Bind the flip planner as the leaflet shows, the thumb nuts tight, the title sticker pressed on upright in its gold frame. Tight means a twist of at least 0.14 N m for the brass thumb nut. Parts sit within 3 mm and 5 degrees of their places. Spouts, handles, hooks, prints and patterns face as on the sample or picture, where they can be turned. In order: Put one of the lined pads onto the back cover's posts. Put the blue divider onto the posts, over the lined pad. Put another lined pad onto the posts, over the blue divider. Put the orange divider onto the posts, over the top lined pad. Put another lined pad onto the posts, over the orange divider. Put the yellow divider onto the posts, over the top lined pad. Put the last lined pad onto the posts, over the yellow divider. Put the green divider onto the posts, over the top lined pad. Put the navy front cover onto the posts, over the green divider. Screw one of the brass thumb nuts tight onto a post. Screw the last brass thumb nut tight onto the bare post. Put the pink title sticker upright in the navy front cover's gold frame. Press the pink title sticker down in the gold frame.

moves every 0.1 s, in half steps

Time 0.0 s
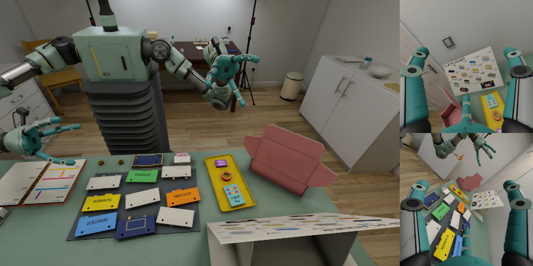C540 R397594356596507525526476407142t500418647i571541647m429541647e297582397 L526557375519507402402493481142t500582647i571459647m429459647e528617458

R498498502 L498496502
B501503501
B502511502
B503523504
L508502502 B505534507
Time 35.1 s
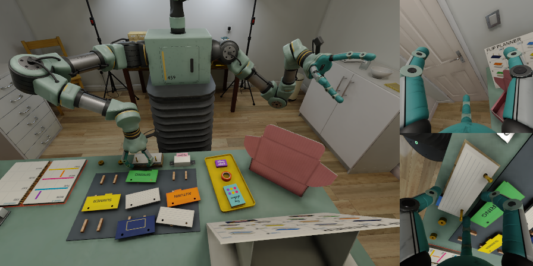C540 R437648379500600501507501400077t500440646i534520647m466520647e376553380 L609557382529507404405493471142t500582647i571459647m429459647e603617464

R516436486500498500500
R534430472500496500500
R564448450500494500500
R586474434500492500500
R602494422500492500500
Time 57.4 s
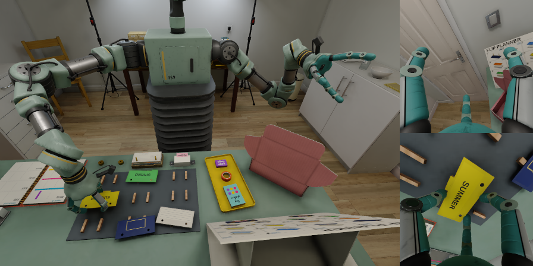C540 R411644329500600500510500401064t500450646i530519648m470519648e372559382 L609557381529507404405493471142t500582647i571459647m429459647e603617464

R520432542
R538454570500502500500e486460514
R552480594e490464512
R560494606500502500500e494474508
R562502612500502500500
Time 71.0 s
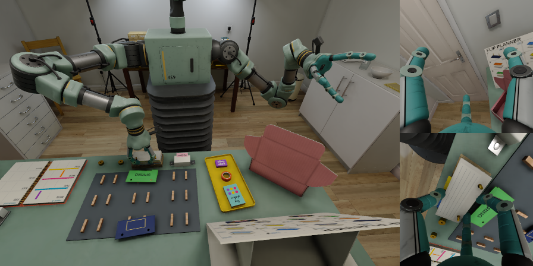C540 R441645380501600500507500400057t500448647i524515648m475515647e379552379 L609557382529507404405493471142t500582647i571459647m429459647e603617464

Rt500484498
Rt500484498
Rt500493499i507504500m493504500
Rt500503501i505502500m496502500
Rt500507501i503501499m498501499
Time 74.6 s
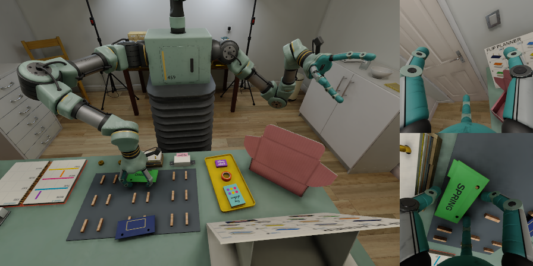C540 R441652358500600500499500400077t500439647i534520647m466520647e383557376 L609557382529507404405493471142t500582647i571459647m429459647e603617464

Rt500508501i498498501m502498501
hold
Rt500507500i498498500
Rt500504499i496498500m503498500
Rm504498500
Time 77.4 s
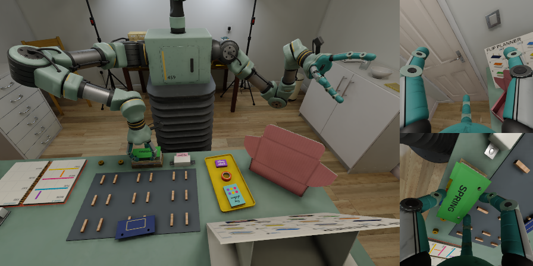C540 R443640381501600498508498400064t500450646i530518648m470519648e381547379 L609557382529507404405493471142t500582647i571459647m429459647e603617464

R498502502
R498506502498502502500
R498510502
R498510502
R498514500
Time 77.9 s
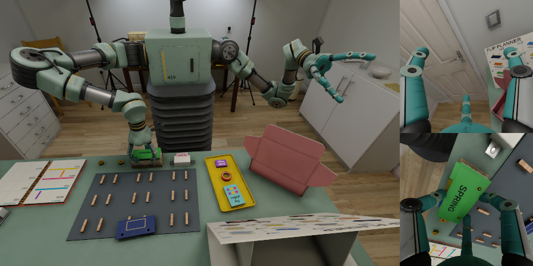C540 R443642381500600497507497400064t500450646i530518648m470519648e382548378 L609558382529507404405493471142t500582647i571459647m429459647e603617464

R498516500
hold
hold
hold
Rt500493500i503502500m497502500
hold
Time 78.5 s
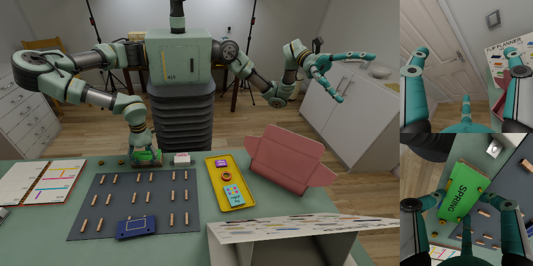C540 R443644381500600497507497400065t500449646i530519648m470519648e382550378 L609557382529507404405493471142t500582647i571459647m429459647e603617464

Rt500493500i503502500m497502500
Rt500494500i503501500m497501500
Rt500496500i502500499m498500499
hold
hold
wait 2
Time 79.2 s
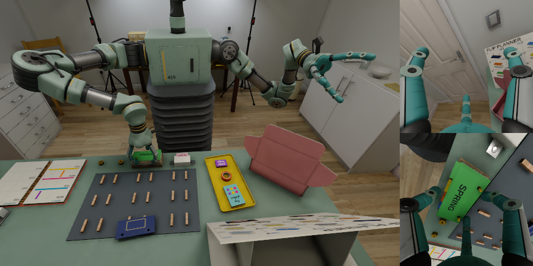C540 R443644381500600497507497400077t500440646i534520647m466520647e382550378 L609557382529507404405493471142t500582647i571459647m429459647e603617464

R500480498
R500464490
R504454460498498500500
R506460426500496500500
R508474396500494500500e510498496
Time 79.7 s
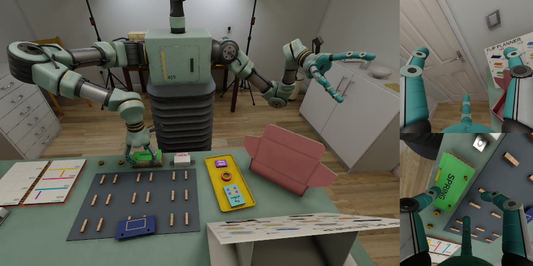C540 R444637372500600497508497400077t500440646i534520647m466520647e382545379 L609557382529507404405493471142t500582647i571459647m429459647e603617464

R511488380
R511498374500494500500
R511500372
R511502372500494500500
R513504372500494500500
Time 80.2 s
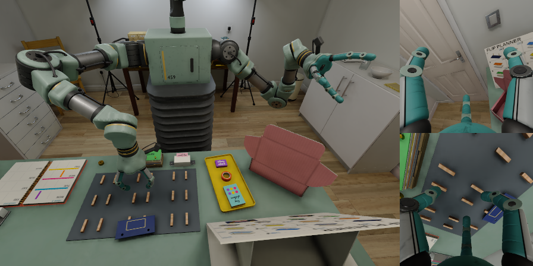C540 R446637342500600498512498401077t500440646i534520647m466520647e388549375 L609558382529507404405493471142t500582647i571459647m429459647e603617464

R513510372500494500500
R513514374500494500500
R509516380500494500500
R508514388500496500500
R506512412500496500500
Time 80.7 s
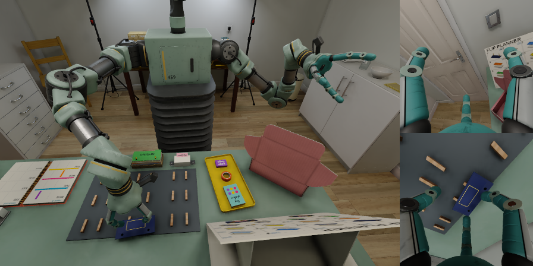C540 R449640314500600500517500401077t500440646i534520647m466520647e405560369 L609558381529507405405493471142t500582647i571459647m429459647e603617464

R504508438
R500504468
R498498486498500500500
hold
hold
R498498504
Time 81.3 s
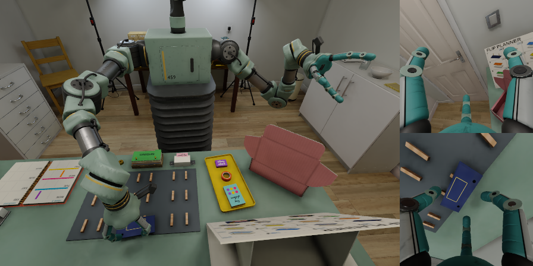C540 R450641308500600500518500402077t500440646i534520647m466520647e415565368 L609557382529507404405493471142t500582647i571459647m429459647e603617464

hold
hold
R498510502
R498526502
R498538504
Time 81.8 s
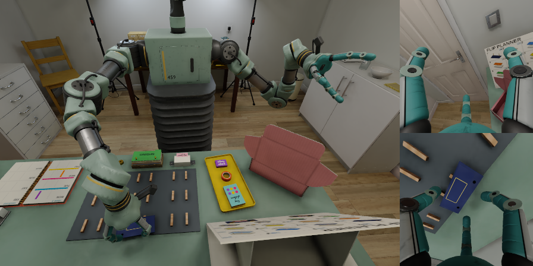C540 R450643308500600500518500402077t500440646i534520647m466520647e415566368 L609557382529507404405493471142t500582647i571459647m429459647e603617464

R498540504
R498536504
R498528502
R498514502
R498504504
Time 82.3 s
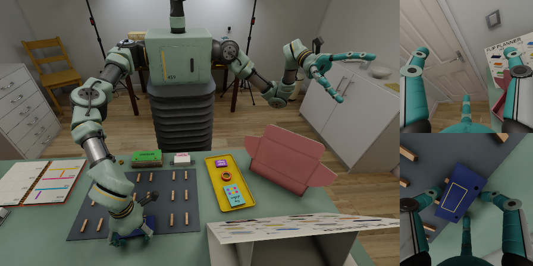C540 R450651308500600500518500402077t500440646i534520647m466520647e417572368 L609558382529507404405493471142t500582647i571459647m429459647e603617464

hold
R496498504
hold
hold
hold
Rt500508500i498498500m503498500
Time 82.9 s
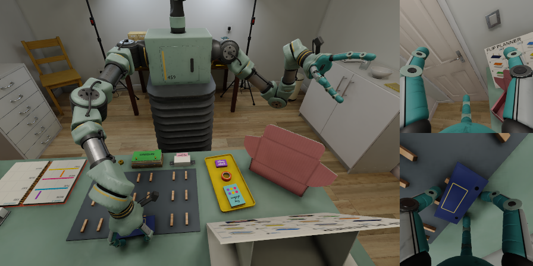C540 R450652308500600500518500402077t500440646i534520647m466520647e417572368 L609557382529507404405493471142t500582647i571459647m429459647e603617464

hold
Rt500508500
Ri497499500m503498500
hold
Rt500503501i498499501
Rt500504501m502498501
Rt500505501i498498501
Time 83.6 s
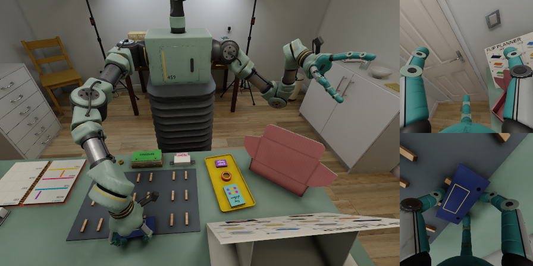C540 R450652308500600500518500402066t500449647i531518648m469518647e417572368 L609557382529507404405493471142t500582647i571459647m429459647e603617464

Rt500505500i497497500
Rt500505499
Rt500503498
Ri499498499m501497499
hold
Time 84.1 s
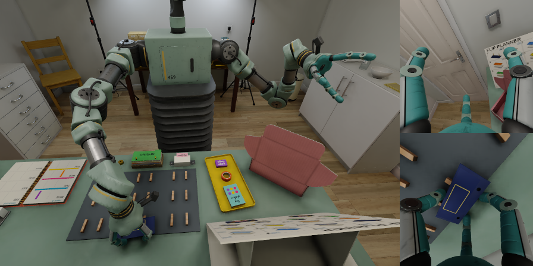C540 R450652308500600500518500402065t500449646i530518648m470518648e417572368 L609558382529507404405493471142t500582647i571459647m429459647e603617464

R498494504
R498478504
R498456504
R498432508
R496420518e476444498
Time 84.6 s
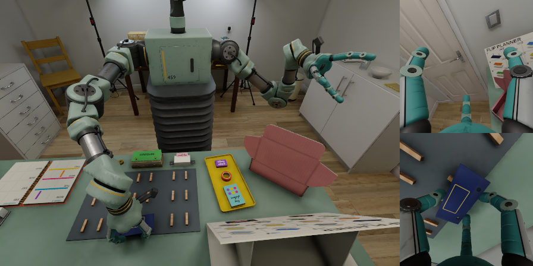C540 R449646308500600500518500402065t500449646i530518648m469518648e414568368 L609558382529507404405493471142t500582647i571459647m429459647e603617464

R494432546e450436506
R490456578500502500500e430438512
R488480610500504500500
R485492626498506500500
R485500632498506500500
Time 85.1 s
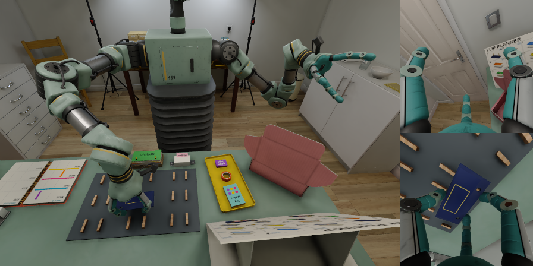C540 R448636326500600498516498401065t500449646i530518648m469518648e398554371 L609557382529507404405493471142t500582647i571459647m429459647e603617464

R485502634500506500500
R487504634500506500500
R487502634500506498500
R487502634500506498500
R485502632500506500500
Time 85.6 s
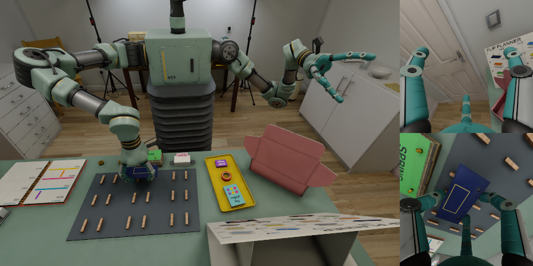C540 R445637356500600497511497401065t500449646i530518648m469518648e385547377 L610557382529507404405493471142t500582647i571459647m429459647e603617464

R485502628500506500500
R487502618500504500500
R490506592500504500500
R494512562
R496512532500502500500
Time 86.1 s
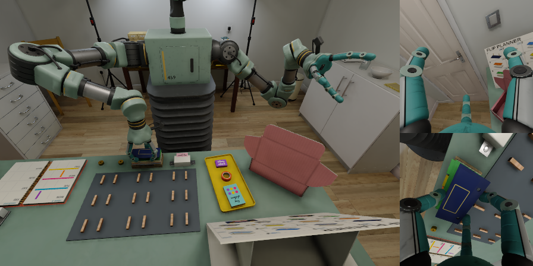C540 R443639380500600495507495400065t500449646i530518648m469518648e382546378 L609557382529507404405493471142t500582647i571459647m429459647e603617464

hold
hold
hold
R498502500
R496506498500498500500
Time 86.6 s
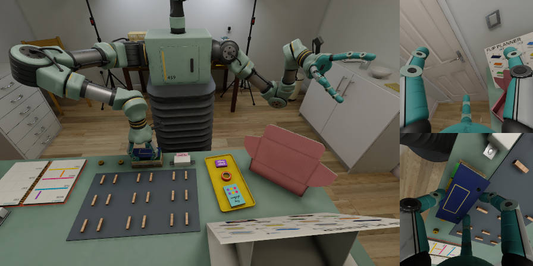C540 R443640381500600496507496400065t500449646i530518648m469518648e382547378 L609557382529507404405493471142t500582647i571459647m429459647e603617464

R496510500
R498510500
R498512502
R498512500
R498510502
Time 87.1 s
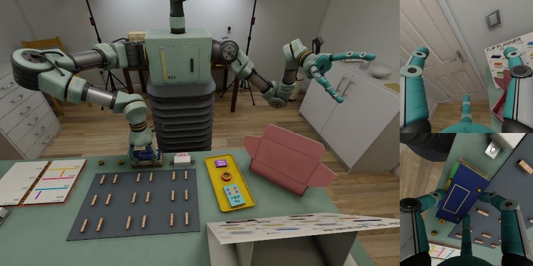C540 R443643380500600496508496400065t500449646i530518648m469518648e382549378 L609557382529507404405493471142t500582647i571459647m429459647e603617464

hold
hold
hold
Rt500494500i503502500m498501500
Rt500493500m497502500
Rt500493500i503502500m497502500
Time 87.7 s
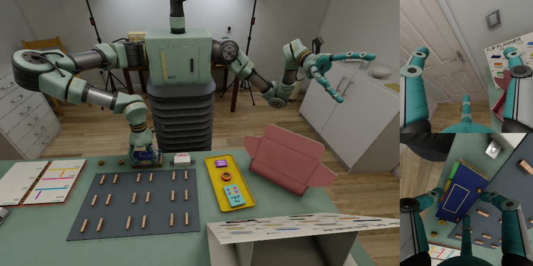C540 R443644381500600496508496400072t500443646i532519648m468519648e382550377 L609557382529507404405493471142t500582647i571459647m429459647e603617464

Ri502501500
Rm499500499
Rt500499501i501500499
hold
hold
Rt500499500
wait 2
R498480500
R496464500500496500500
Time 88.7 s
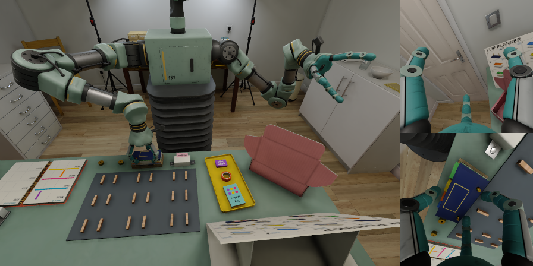C540 R443642380500600496508496400077t500440646i534520647m466519647e382549378 L609558382529507404405493471142t500582647i571459647m429459647e603617464

R484454500500478500500
R470458502502454502500
R452474502502428502500
R442492502502412504500
R434506502502402504500
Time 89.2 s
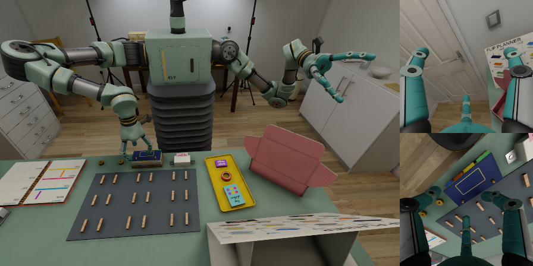C540 R435636380500600497552497415077t500440646i534520647m466519647e373545384 L609557382529507404405493471142t500582647i571459647m429459647e603617464

R436508500504400504500
R436508500504398502500
R438508500502400502500
R438508502502404500500
R444506500502412500500
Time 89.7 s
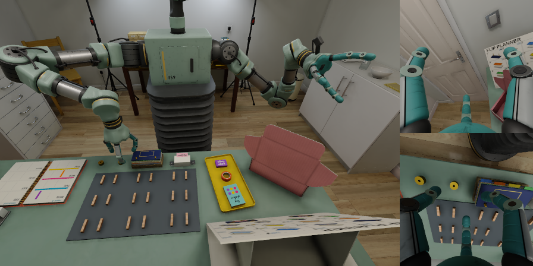C540 R420638380501600499597499475077t500440646i534520647m466519647e358551394 L609557382529507404405493471142t500582647i571459647m429459647e603617464

R456504500502430500500
R468502500500450502500
R482500502500472502500
hold
hold
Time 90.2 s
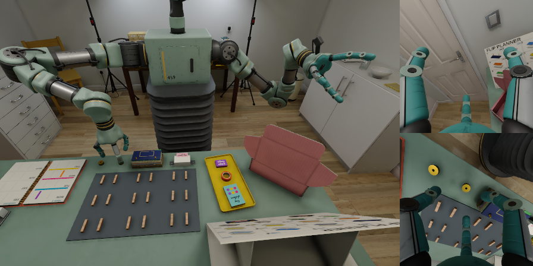C540 R415639380500600500600500505077t500440646i534520647m466519647e353554400 L609557382529507404405493471142t500582647i571459647m429459647e603617463

R500498502
hold
Rt500508500i497498500m503498500
Ri498499500
Rt500508500
Rt500506500i498499500m503499500
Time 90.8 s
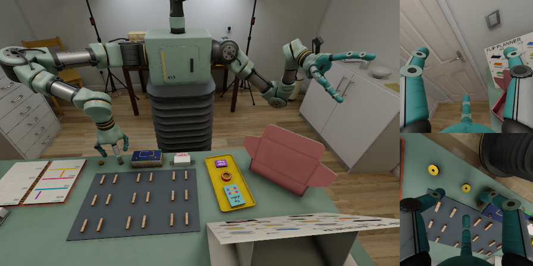C540 R415639380500600500600500505068t500448646i532519647m469518647e353554400 L609557382529507404405493471142t500582647i571459647m429459647e603617463

Rt500506500m503499500
Rt500505500m503499500
Rt500505501i498498501m503498500
Rt500504501m503498500
Rt500504500i497498500m503498500
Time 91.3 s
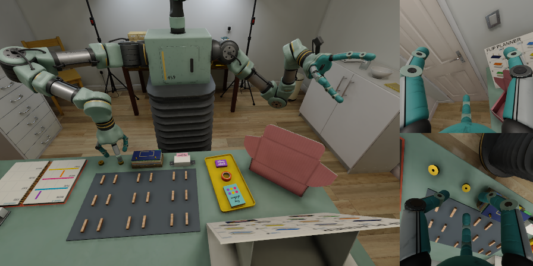C540 R415639380500600500600500505057t500456647i530517647m473515647e353554400 L609557382529507404405493471142t500582647i571459647m429459647e603617463

Rt500505500i496498500m503498500
Rt500505500m503498500
Rt500505501i496498500
Rt500505500i496498499
Rt500505500
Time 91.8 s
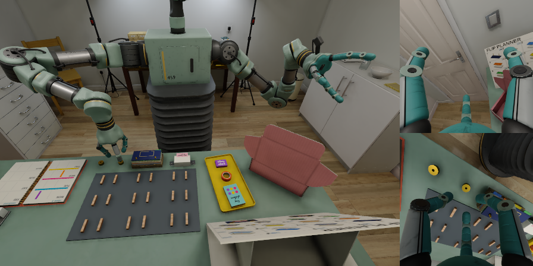C540 R415639380500600500600500505045t500464648i524514647m477513647e353554400 L609557382529507404405493471142t500582647i571459647m429459647e603617463

R498500502t500506500
R496512508t500505500
R492526514t500506499
R490538518t500505499
R488542518t500504499
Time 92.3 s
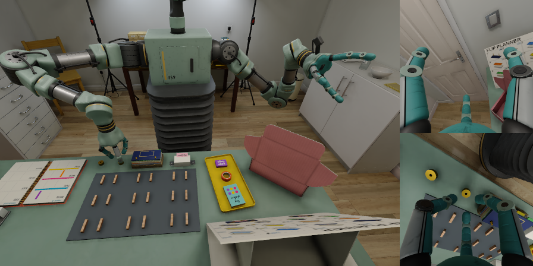C540 R414644382500600500600500505039t500472647i523514646m477513647e352556400 L609557382529507404405493471142t500582647i571459647m429459647e603617463

R492542514
R494540508t500501500
R498532504
R498526502
R500514502
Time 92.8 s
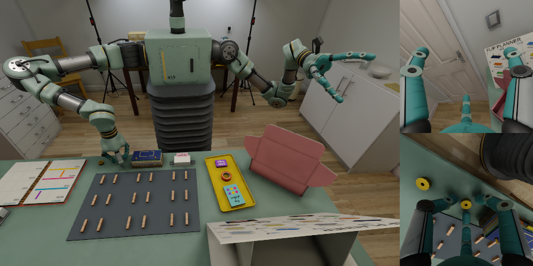C540 R413653383500600500600500505038t500473647i523514646m477513647e352562400 L609557382529507404405493471142t500582647i571459647m429459647e603617463

hold
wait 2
Rt500505500i496498500m505497500
hold
Rt500505500i496498500m505497500
Rt500505500i496498500m505497500
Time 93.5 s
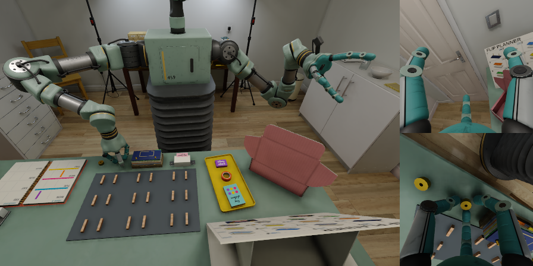C540 R413653383500600500600500505029t500478647i520512646m481511647e352562400 L609557382529507404405493471142t500582647i571459647m429459647e603617463

Rt500505500i496498500m505497500
Rt500505500i496497500m505497500
Rt500505500i496497500m505497499
Rt500499500i496497500m501499499
Rt500503499i497499499m504497498
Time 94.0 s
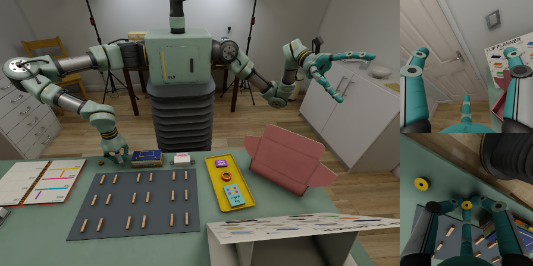C540 R413653383500600500600500505019t500483647i516509647m485509648e352562400 L609557382529507404405493471142t500582647i571459647m429459647e603617463

Rt500506497i494497497m508495496
Rt500508496i493496496m510494495
hold
hold
Rm508494496
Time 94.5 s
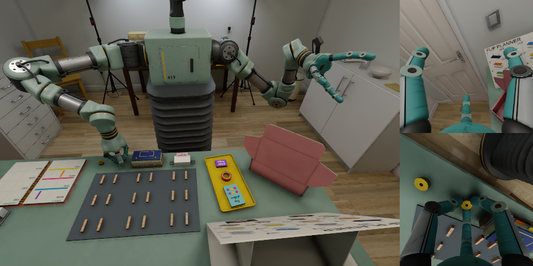C540 R413653383500600500600500505017t500484646i515508647m487509647e352562400 L609557382529507404405493471142t500582647i571459647m429459647e603617463

Rt500506498
hold
hold
R498480502
R498458502
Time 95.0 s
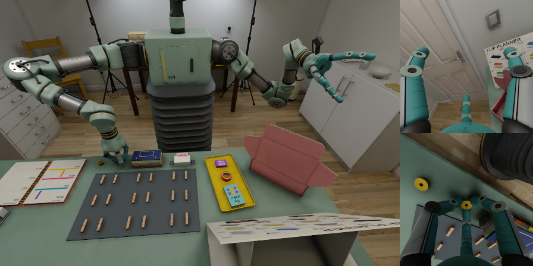C540 R413652383500600500600500505018t500483647i515508646m487508647e352562400 L609557382529507404405493471142t500582647i571459647m429459647e603617463

R500432502
R502416502500496500500
R508408500500484500500
R516412500500464500500t500507497i492497496m508493496
R528438500500436500500
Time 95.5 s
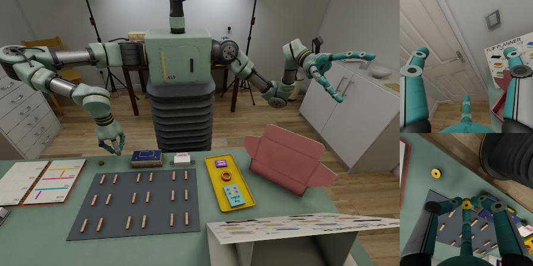C540 R414635383500600500599500514017t500483647i515508646m487508647e351552403 L609557382529507404405493471142t500582647i571459647m429459647e603617463

R540464500500412500500
R546486498500398500500
R550494498500394500500
R548498500500392500500t500508497i492495496m510493495
R548498500500392500500t500509496i491495495m511493494
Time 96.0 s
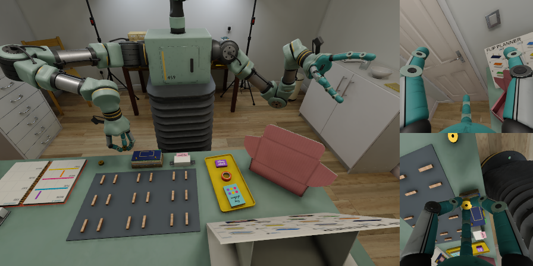C540 R424630383500600500561500579017t500483647i515509646m486508647e358551395 L609557381529507405405493471142t500582647i571459647m429459647e603617463

R546498500500392500500t500510496i490494495
R546498500500394498500
R544498500500394498500m511492494
R544500500500394498500e538510468
R542500498498392500500
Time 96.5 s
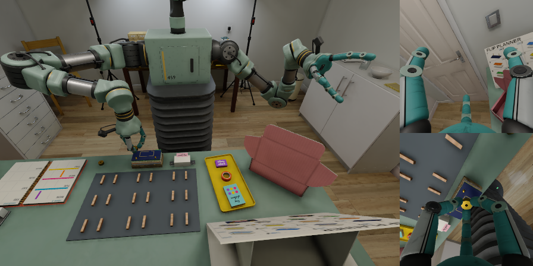C540 R435630382500600500481500598017t500484647i515508646m486508647e367553386 L609557382529507405405493471142t500582647i571459647m429459647e603617464

R542500498498392500500
R542500498498392500500
R542500500500392500500
R540500500500392498500
R538500500500394498500
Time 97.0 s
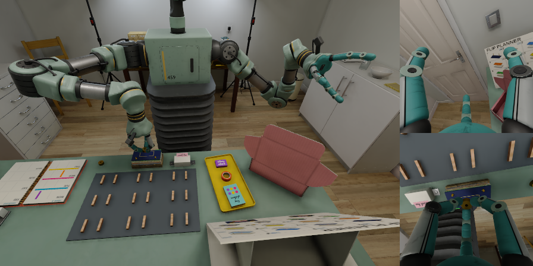C540 R445631381500600500414500550017t500484647i515508646m486508647e376557380 L609557382529507405405493471142t500582647i571459647m429459647e603617464

R536500500500396498500
R536500500498400500500
R530500500498418500500
R520500500498440500500
R510500502500468500500t500508496i492496496m509492495
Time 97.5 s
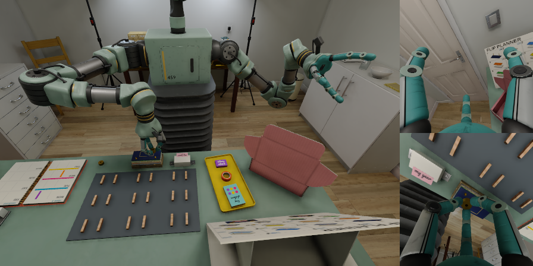C540 R453631381500600500402500482017t500484647i515508646m486508647e383562376 L610558382529507404405493471142t500582647i571459647m429459647e603617464

R502498502500486500500t500507497i493497497m507493496
hold
Rm507494496
Ri494496497
R498500502
